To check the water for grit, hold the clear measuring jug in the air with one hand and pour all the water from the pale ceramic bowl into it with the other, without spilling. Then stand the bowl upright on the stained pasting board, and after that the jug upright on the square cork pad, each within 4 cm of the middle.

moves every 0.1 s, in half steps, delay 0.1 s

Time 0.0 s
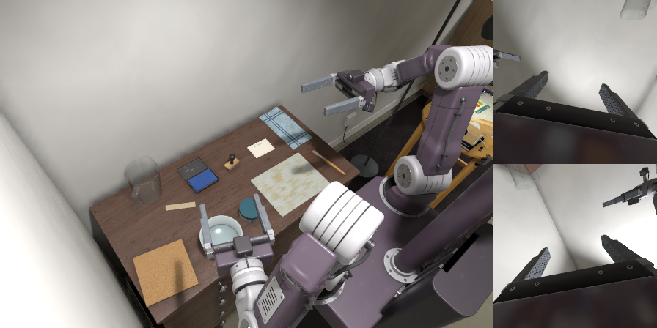C553 R552650416408507462537483409110e622604395 L499663342476507597403502476110e538604300

hold
R500504500 L500504500
R500516500e500516500 L500516500e500516500
R501530502e501534497 L501530502e502532503
R501544502e500544500 L501542502e501544502
R501552502e499546507 L501552502e493546492
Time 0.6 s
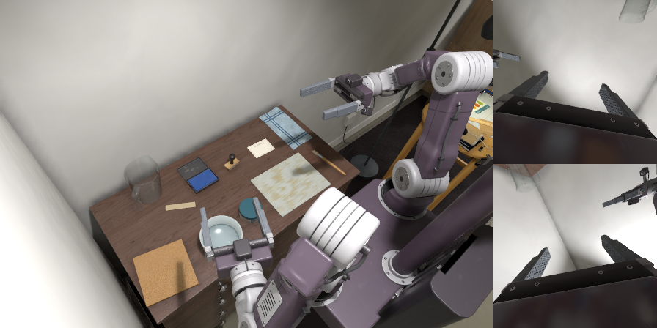C553 R553657416408507462537483409110e622610395 L499669342476507597403502476110e538610300

R500552500e499544507 L500552500e493546492
R500544500e500542500 L500544500e499542498
R500540500e500542500 L500540500e501542502
R501540502e500542500 L500540500e501542502
R501542502e500542500 L501542502e500542500
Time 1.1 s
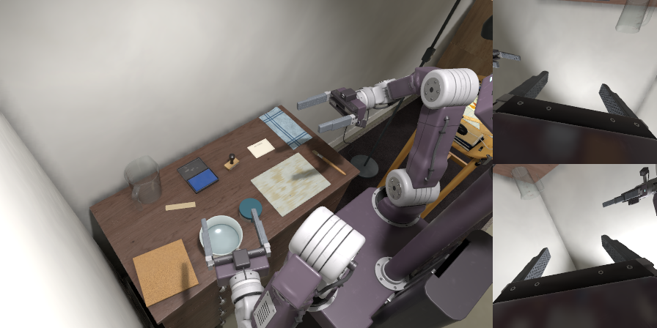C553 R552669416408507462537483409110e622622396 L499682341476507597403502476110e537622299

R500540500e500542500 L501540502e501540502
R500536500e501540497 L500536500e505540504
R500528500e501538490 L500526500e511536512
L500512500
hold
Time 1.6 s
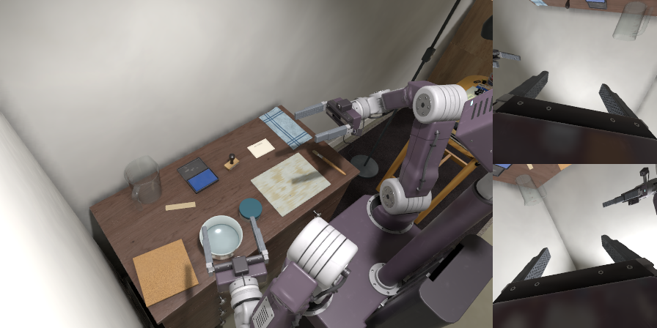C553 R552677416408507462537483409110e622632394 L499690342476507597403503476110e539631301

hold
hold
hold
R500502500503498501500 L497502506498502504500
R496504498508494502500 L494502513497504506500
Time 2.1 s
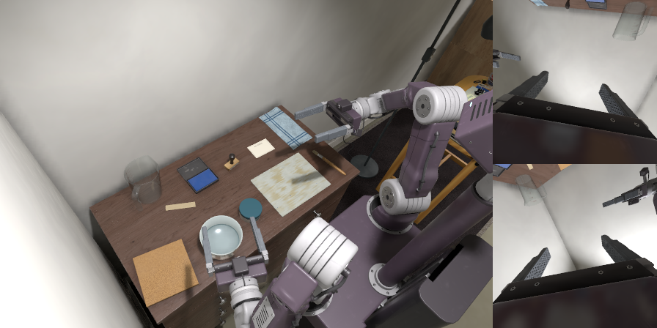C553 R552677416408507461537484409110e622631395 L498690342477508597403501476110e538631300

R492508493514490504500 L488504523494508513500
R488512491519486505497 L481506531490512519497
R486516487525482507500 L476510539488514523500
R483518487527480508494 L472510544487516526494
R483520487529478507500 L471510546486516528500
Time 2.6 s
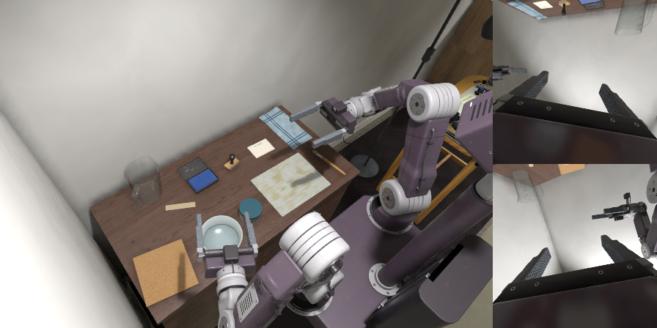C553 R549681413414511450550503414104e619633399 L493692351487513598402483489110e534631304

R485522486529478507496 L468512546486516528489
R484524484529478507500 L470512545486516528500
R484526484530480508495 L469512543485516529495
R484526484530480508500 L468512541485516531500
R484526484529478507495 L468514541486516528494
